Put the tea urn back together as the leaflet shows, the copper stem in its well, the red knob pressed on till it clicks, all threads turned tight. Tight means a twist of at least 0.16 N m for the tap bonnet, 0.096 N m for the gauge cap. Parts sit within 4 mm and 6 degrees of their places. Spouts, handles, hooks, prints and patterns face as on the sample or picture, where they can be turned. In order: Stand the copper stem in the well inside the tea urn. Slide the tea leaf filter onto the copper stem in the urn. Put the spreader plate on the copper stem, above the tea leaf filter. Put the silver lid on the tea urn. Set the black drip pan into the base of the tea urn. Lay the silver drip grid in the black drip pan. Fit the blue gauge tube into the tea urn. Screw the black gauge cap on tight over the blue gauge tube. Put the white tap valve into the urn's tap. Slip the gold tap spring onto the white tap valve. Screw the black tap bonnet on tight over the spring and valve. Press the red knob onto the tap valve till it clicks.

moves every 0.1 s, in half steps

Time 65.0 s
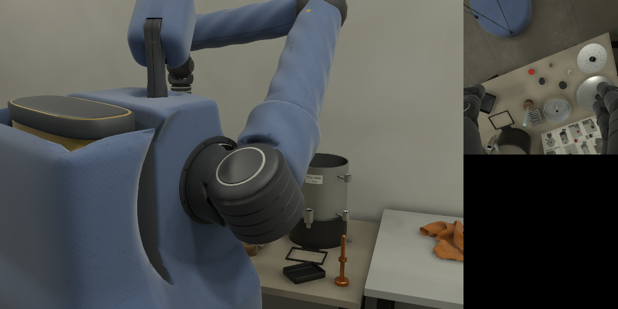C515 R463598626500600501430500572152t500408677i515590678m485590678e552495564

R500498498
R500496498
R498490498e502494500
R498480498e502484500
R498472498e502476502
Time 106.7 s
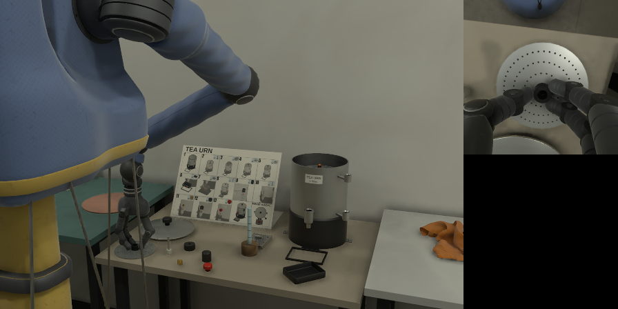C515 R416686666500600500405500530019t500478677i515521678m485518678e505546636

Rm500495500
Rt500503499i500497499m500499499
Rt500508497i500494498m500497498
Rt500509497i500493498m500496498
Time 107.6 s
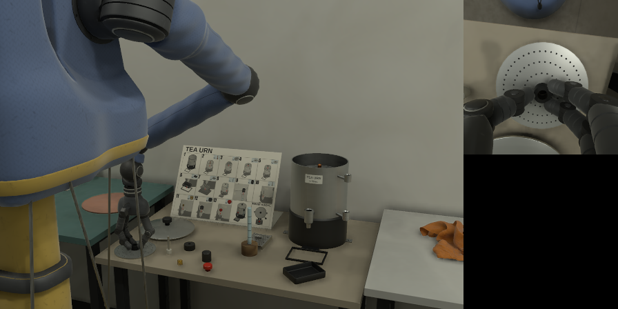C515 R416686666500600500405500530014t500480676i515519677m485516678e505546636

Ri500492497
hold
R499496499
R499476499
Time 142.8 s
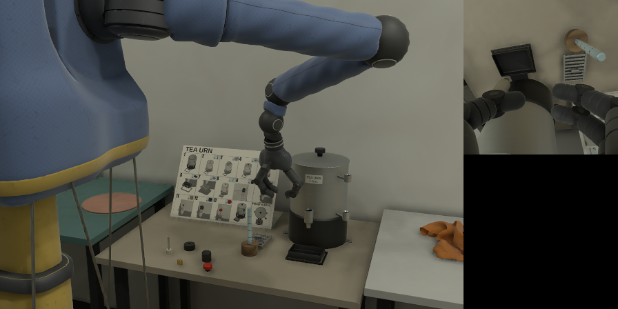C515 R539642658515597520417501556032t500469659i515523660m485524660e586512559

R479564569504510499500t500505500e467544570
R485572560506508497500e469546557
R497582547506508497500t500504499i500498499m500499499e470554542
R506590530506510497500t500503500i500500499m500499500e474558525
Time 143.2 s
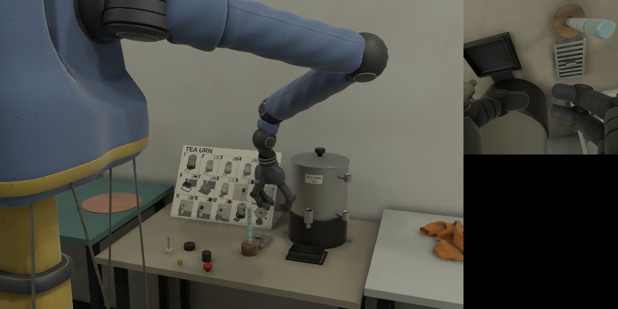C515 R537659670517596521421501562026t500474658i515522660m485523660e579522573

R514590517506510497500t500501499i500498499m500498499
R515584510504508499500t500501500i500501500m500500501
R513572505504506499500
R510552502503504497500
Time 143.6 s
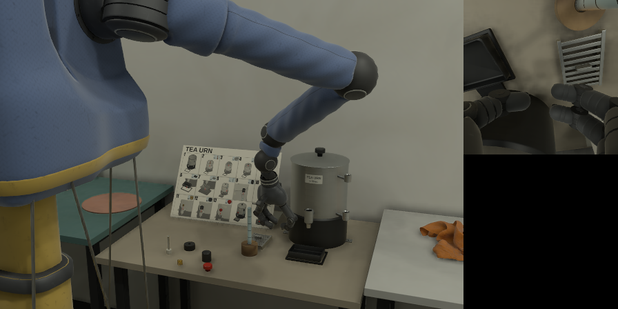C515 R540677673519596521425500566025t500475658i515522660m485523660e574534576

R506528500503502497500
hold
hold
hold
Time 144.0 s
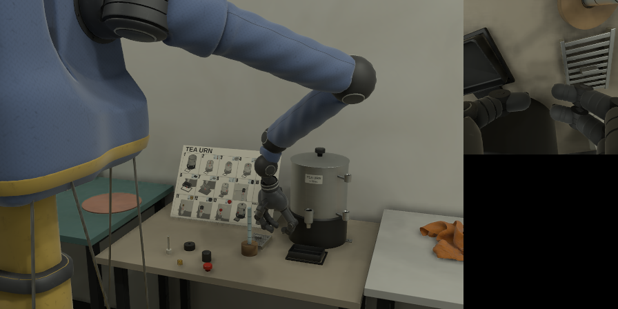C515 R541679673520595522425500566025t500476658i515523660m485523660e573536576

R491494503500486500500e503490503
R483494505500470500500e506484503
R479492506500464500500
R480492505500464500500
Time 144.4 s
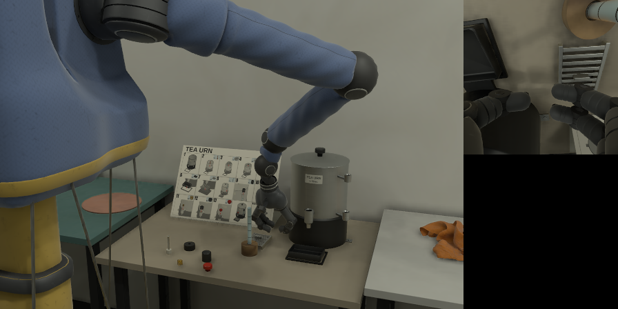C515 R537678674515595526413501550025t500476658i515523660m485523660e574533576

R483490505500464500500
R481492506500464500500
R480492505501464501500e504484502
R480492505501464501500
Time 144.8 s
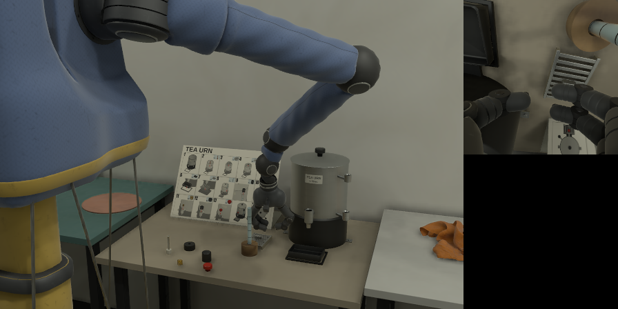C515 R534677676508595529403501524025t500476658i515523660m485523660e575530576

R481490506500464500500
R481492506500464500500
R481492506500466500500
R481492506500466500500
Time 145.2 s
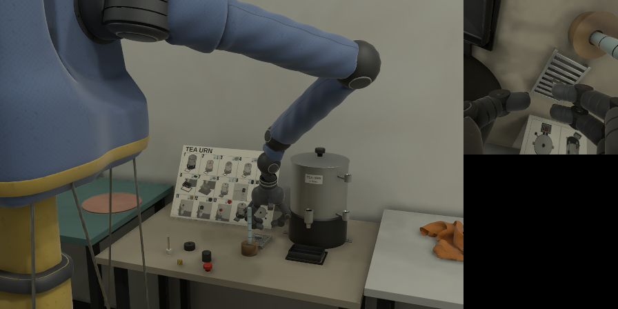C515 R530676677500595530400501498025t500476658i515523660m485523660e576527577

R481492506500464500500e497484514
R483492508500464500500e497484514
R481492509500464500500e495488515
R483494508500464500500e494490517
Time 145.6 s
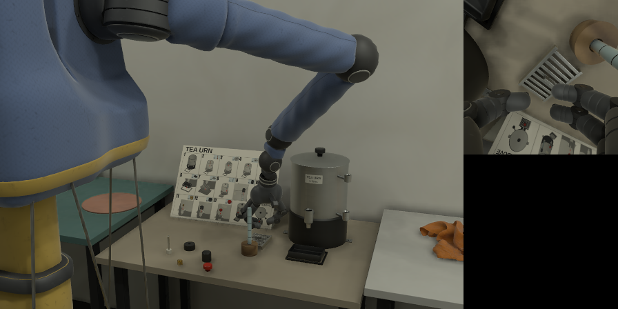C515 R526675679492596528404501471025t500476658i515523660m485523660e575524580

R483490511501466501500e492486521
R483492511500466500500e491488522
R483492511500464500500e489488524
R487494512500464500500
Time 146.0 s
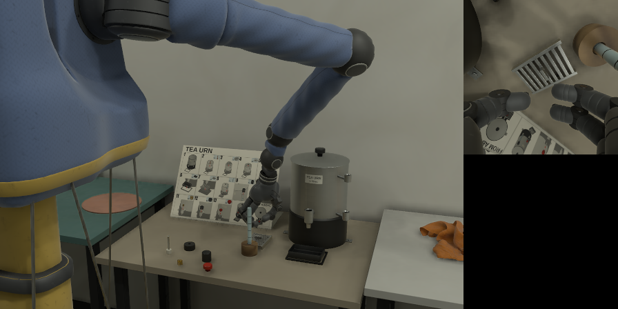C515 R523674682485595526415501447025t500476658i515523660m485523660e573520585

R492498515500464500500
R494504511500464500500
R499506501500466500500
R499508493500466500500e491510511
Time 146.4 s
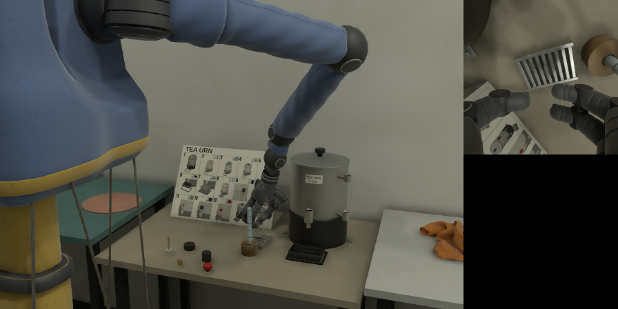C515 R522676683479596521432501426025t500476658i515523660m485523660e571518590

R502510487500464500500e494520503
R501510483500464500500e494516503
R502510484500466500500
R499508487500468500500e490510512
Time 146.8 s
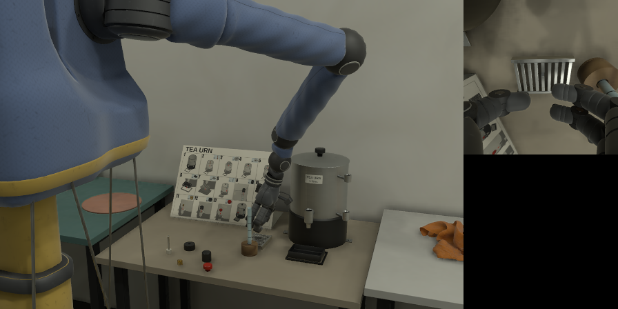C515 R523678680474595514454501411025t500476658i515523660m485523660e570520591

R497504491500480500500e494512505
hold
R499498499
R499496499499500499500
hold
